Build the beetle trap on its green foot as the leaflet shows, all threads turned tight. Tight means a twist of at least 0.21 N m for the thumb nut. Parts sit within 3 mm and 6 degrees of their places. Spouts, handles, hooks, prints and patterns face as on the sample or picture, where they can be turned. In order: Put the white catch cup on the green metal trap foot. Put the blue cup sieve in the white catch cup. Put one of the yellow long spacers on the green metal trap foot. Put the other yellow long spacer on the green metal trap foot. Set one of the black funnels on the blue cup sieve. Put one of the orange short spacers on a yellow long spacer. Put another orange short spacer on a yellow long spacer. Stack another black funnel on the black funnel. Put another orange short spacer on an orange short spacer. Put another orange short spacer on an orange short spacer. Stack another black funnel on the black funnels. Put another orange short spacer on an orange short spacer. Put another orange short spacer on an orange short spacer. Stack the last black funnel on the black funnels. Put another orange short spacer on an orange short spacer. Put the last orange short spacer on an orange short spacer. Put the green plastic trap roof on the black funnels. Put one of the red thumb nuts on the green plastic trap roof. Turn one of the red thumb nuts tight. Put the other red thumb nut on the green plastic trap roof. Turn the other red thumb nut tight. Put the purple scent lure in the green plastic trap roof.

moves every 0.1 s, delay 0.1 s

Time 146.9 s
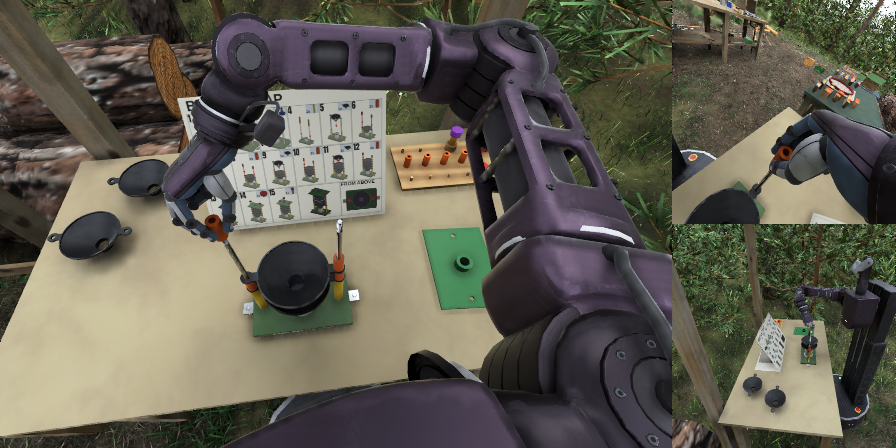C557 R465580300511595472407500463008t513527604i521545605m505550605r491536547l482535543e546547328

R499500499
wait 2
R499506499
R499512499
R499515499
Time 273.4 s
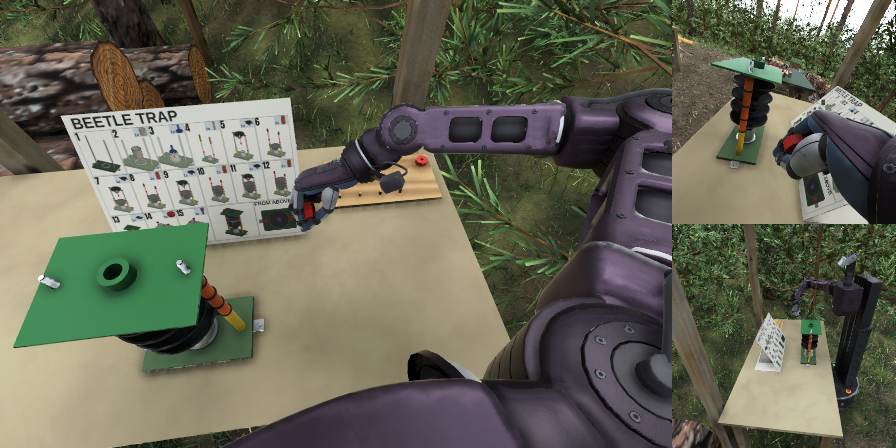C557 R493607318472586456404480521000t511540601i518542604m502540602r492536546l482535543e587559310

R525567517487508508500i498486493
R524565517488507508500
R522561515489507507500i497486493m502492496e492549486
R518553513490506506500e489548484
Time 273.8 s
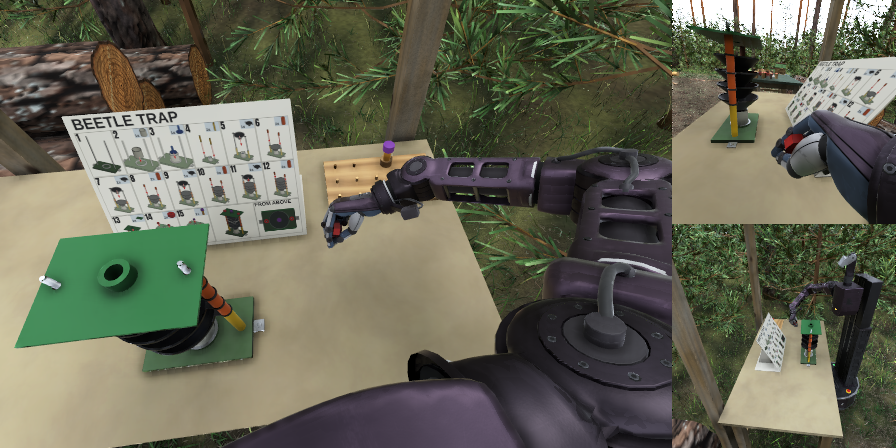C557 R503633324458573446410474535000t512541601i520541604m503539602r492536546l482535543e585576305

R514538508493505504500e490536487
R508524504496503502500i496485493e491523492
R503515502t502515492i496485493m500494496e493515495
R500513500t501509496i497488494m500497498e494512496
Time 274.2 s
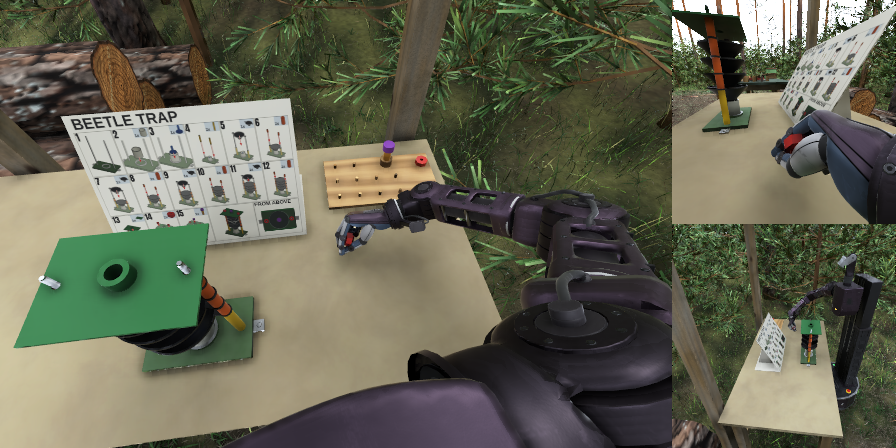C557 R507645327453567442413473541000t513540601i519542605m504539603r492536546l482535543e582587301

R499514500e493513496
R499514499m501497499e492514495
R499513499e493512495
R500509499i499486494e495509497
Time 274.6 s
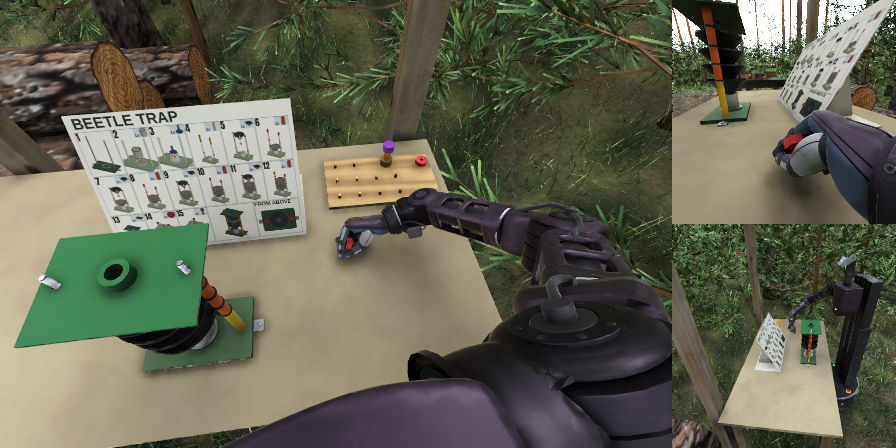C557 R507650327453567443413473541000t512539601i517543605m505540603r492536546l482535543e579592299

R499505499m500498499
hold
Rt500510496m499495497
hold
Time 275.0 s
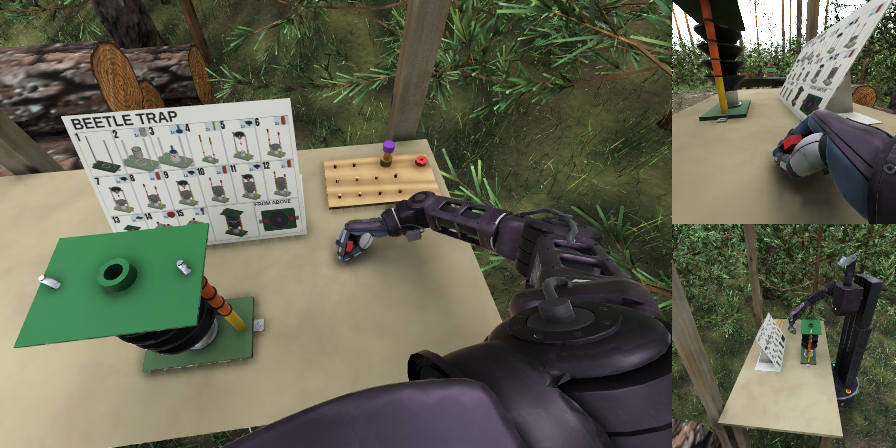C557 R507652327453567443413473541000t512539602i517543605m505539603r492536546l482535543e578593299

Rt500509497i499487494
Rt501504498i500495498m500498499
Rt501499500i499501500m501501500
Rt500497500i497505501m501503500
